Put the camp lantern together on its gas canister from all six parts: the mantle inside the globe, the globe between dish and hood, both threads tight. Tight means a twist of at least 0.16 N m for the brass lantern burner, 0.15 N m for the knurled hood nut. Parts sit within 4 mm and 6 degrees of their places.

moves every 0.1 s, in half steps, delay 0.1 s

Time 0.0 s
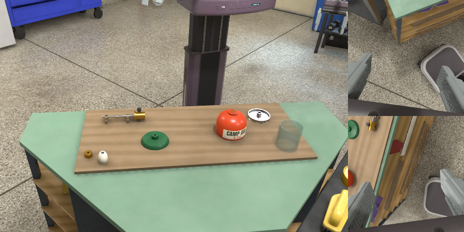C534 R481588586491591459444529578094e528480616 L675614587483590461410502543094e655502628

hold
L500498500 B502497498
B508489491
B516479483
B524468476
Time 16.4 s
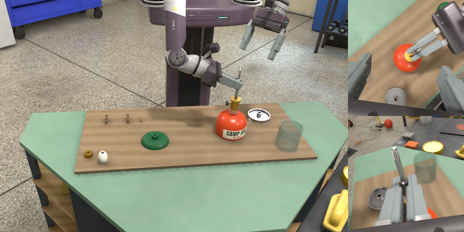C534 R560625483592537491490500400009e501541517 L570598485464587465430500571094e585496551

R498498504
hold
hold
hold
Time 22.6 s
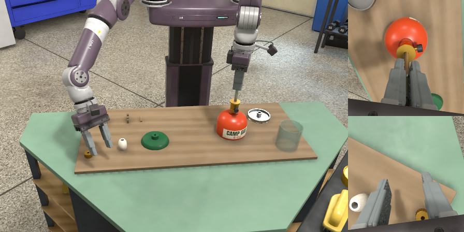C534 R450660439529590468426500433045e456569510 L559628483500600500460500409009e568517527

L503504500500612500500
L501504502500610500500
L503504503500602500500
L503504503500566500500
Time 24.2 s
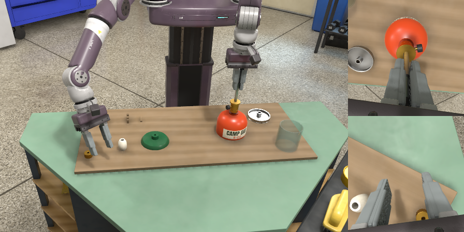C534 R450660439529590468426500433045e456569510 L559628483500600500400500497009e567517527

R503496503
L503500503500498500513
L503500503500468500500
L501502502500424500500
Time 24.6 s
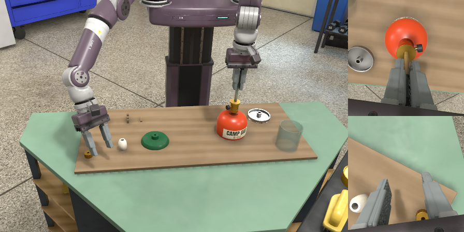C534 R450660438529590468426500433045e456569510 L559628483500600500400500493022e567517527

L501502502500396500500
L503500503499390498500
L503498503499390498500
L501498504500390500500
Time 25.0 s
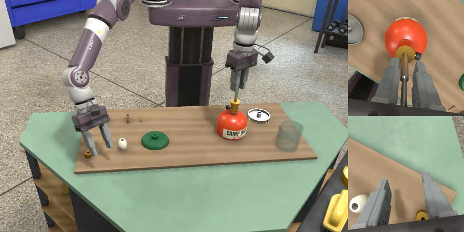C534 R450660438529590468426500433045e456569510 L559628483500600500425500434022e568517527

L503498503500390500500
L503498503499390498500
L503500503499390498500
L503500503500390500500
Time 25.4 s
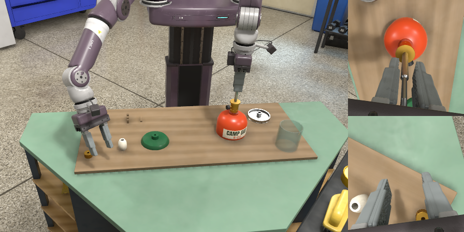C534 R450660438529590468426500433045e456569510 L559628483500600500498500400022e568517527

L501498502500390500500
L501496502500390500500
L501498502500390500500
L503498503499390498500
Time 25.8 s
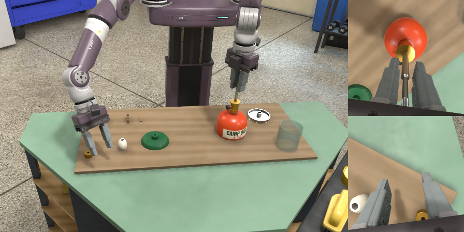C534 R450660438529590468426500433045e456569510 L559628483500600500573500431022e568518527

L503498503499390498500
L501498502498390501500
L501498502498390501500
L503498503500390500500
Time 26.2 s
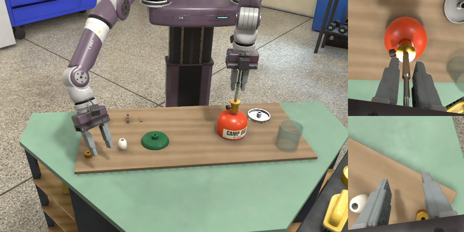C534 R450660438529590468426500433045e456569510 L559628483500600500598500518022e568517527

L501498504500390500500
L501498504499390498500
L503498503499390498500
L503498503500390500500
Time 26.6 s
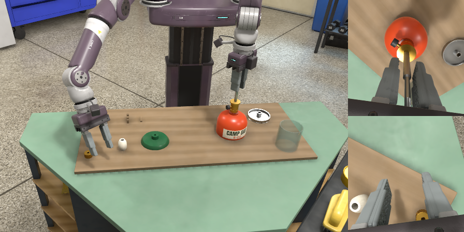C534 R450660438529590468426500433045e456569510 L559628483500600500554500584022e567517527

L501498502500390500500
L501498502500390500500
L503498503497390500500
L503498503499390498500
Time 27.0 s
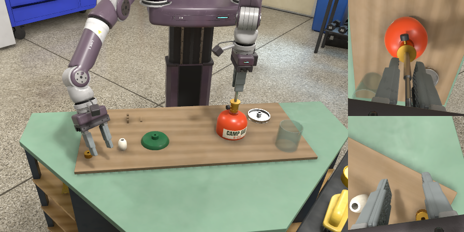C534 R450660438529590468426500433045e456569510 L559628483500600500474500596022e568517527

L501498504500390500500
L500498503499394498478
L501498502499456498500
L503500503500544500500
